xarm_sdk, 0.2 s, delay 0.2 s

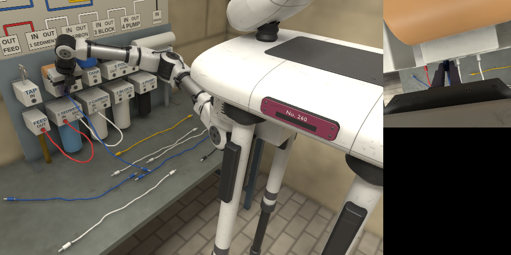R 889 203 336, 43 0 -90, -1 -100 0, 13. Base. Camera -154 637 855, 54 -63 -55, -74 -67 3
arm.set_servo_cartesian([889.0, 203.0, 335.9, -179.7, -25.4, -0.9])
arm.set_gripper_position(97)
base.move(0.0, 0.0, 0.0)

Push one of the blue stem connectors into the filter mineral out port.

arm.set_servo_cartesian([889.9, 202.3, 334.9, -179.7, -25.5, -0.9])
arm.set_gripper_position(213)
base.move(-0.2, 0.0, 0.0)
